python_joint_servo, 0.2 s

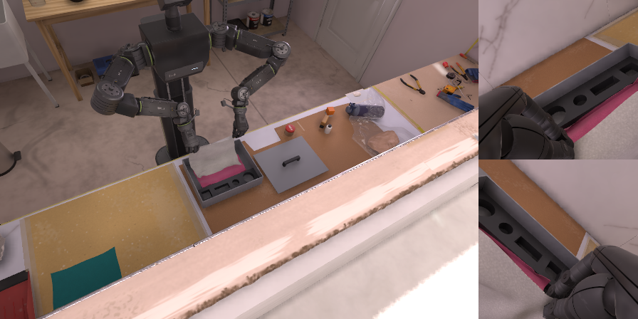R joints 106 36 -129 129 40 -65 112, 452 -107 171, 0 3 -100, 100 -1 0, 0, tips 12 37 105, 20 43 106, 4 41 106, -11 38 102, -23 40 92. L joints 81 52 -103 126 36 -56 93, 463 95 170, -3 -29 -96, -100 8 0, 0, tips 13 -35 106, 17 -42 105, 4 -39 106, -10 -38 102, -23 -40 92. Torso joints 836. Base. Camera 1190 -386 1248, -46 33 -83, 50 86 7
right.servo_j([1.845, 0.634, -2.247, 2.251, 0.693, -1.141, 1.955])
right.gripper.move(0.000)
right.move_thumb(0.012, 0.037, 0.105)
right.move_index(0.020, 0.043, 0.106)
right.move_middle(0.004, 0.041, 0.106)
right.move_ring(-0.011, 0.038, 0.102)
right.move_little(-0.023, 0.040, 0.092)
left.servo_j([1.412, 0.911, -1.791, 2.208, 0.632, -0.971, 1.627])
left.gripper.move(0.000)
left.move_thumb(0.013, -0.035, 0.106)
left.move_index(0.017, -0.042, 0.105)
left.move_middle(0.004, -0.039, 0.106)
left.move_ring(-0.010, -0.038, 0.102)
left.move_little(-0.023, -0.040, 0.092)
torso.move(0.836)
base.move(0.000, 0.000, 0.000)

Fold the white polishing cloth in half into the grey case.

right.servo_j([1.800, 0.626, -2.259, 2.226, 0.643, -1.133, 1.972])
right.move_thumb(0.014, 0.051, 0.100)
right.move_index(0.017, 0.034, 0.102)
right.move_middle(0.004, 0.036, 0.103)
right.move_little(-0.024, 0.040, 0.092)
left.servo_j([1.397, 0.883, -1.824, 2.183, 0.589, -0.976, 1.646])
left.move_thumb(0.014, -0.050, 0.100)
left.move_index(0.016, -0.033, 0.102)
left.move_middle(0.004, -0.034, 0.104)
left.move_ring(-0.010, -0.039, 0.102)
